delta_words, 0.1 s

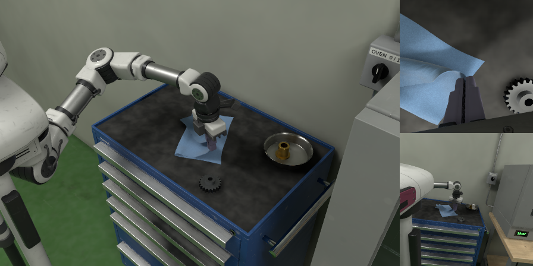R 30 843 936, 9 99 5, 53 0 -85, 1. Camera 903, 0 65 76, 100 1 0

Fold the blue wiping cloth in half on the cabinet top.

R right 11 down 24 near 3 tipnear 2 ccw 1 tipleft 3 close 1
